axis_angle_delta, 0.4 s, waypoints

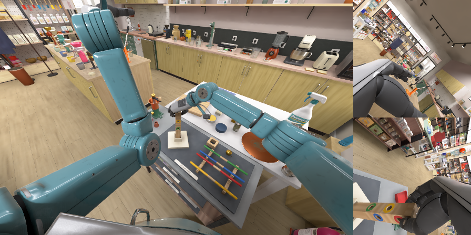R 562 62 255, 48 9 -87, -20 98 -1, 24, tips 15 26 124, 24 65 125, 6 65 125. L 568 268 656, 99 -15 5, -15 -99 0, 96, tips 15 12 123, 21 -106 124, 4 -106 125. Base. Camera 101 10 672, 72 9 -69, 13 -99 0

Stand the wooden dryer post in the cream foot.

right position: 0.1 -0.3 -2.6; rotation: -0.87 0.46 -0.19 0.3; gripper: 0.5; thumb: 0.4 3.5 -1.5; index: -0.3 -1.9 -0.7; middle: 0.0 -1.7 -0.8
left position: 0.0 0.0 0.0
base: 0.0 0.0 0.0
